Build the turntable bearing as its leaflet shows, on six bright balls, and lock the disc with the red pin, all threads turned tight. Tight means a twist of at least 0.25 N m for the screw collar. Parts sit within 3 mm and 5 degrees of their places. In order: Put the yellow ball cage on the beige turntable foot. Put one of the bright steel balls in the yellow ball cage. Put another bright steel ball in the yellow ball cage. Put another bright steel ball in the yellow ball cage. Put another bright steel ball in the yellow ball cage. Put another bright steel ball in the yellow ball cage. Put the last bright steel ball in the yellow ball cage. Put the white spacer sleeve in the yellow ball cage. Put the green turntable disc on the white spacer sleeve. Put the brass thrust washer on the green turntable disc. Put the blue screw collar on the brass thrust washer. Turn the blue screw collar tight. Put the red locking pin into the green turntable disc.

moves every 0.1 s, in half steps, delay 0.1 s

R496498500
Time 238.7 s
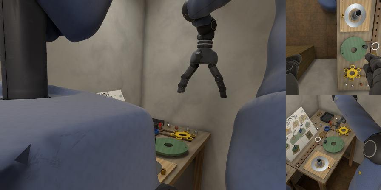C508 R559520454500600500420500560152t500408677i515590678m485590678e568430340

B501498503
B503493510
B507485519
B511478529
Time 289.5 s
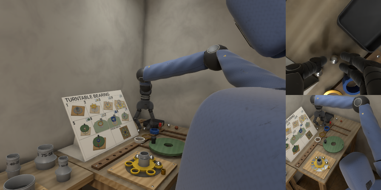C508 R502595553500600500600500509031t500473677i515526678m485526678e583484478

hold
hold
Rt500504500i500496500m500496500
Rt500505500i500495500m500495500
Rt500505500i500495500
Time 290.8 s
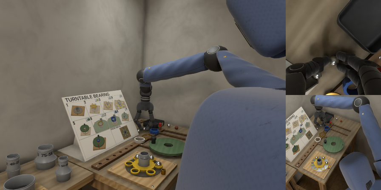C508 R503596553500600500600500509015t500480677i515517678m485519678e583484478

Ri500496498m500494498
Rm500493498
hold
hold
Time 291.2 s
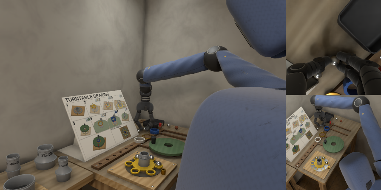C508 R502596553500600500600500509014t500481676i515517678m485519678e583484478

R500494498
R500486498
R500460498
R498432494
R497414484
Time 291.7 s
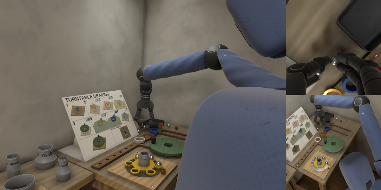C508 R502588553500600500600500509014t500481676i515517678m485519678e583480476

R500414468t500508497i500495499m500492497
R503436434t500509497i500494499m500491497
R503458404500498500500i500494498m500490496
R505478386
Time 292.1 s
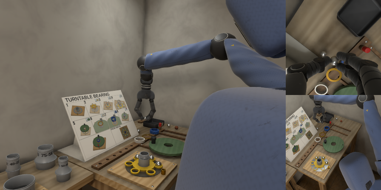C508 R503574540500600501600500510014t500482677i515517678m485519678e592468471

R504492376498498498500
R502498372t500510496
R502498372
R504498370498498500500e540486494
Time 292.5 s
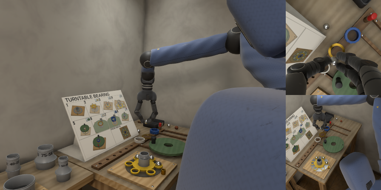C508 R504573509500600501599500511013t500481676i515516678m485518678e605463470

R504498372e534488494
R502498372e526492495
R502498374496498500500e520494497
R504500370e514494497
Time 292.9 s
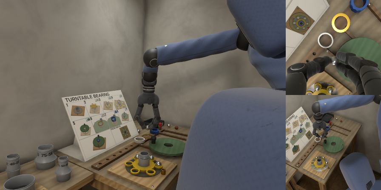C508 R505573485500600501599500512013t500482676i515516678m485518678e612459468

R504500370e508494496
R502498372498498498500
R502498372
R502498372496498500500
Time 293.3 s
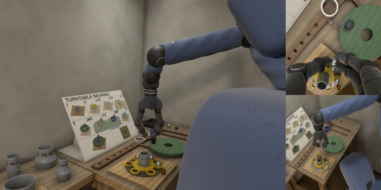C508 R507573457500600502599500513013t500482676i515516678m485518678e612456466

R504500372496498500500e488494495
R504500374e478490491
R502504380e472494495
R500520406e470508503
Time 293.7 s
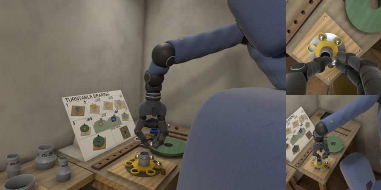C508 R508574430500600501599500514013t500482676i515516678m485518678e607453463

R499536438498498500500
R498546466
R499542484
R500524492
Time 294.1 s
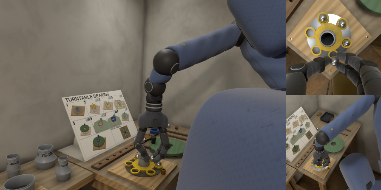C508 R508583422500600501599500515013t500482676i515516678m485518678e601458466

hold
hold
hold
hold
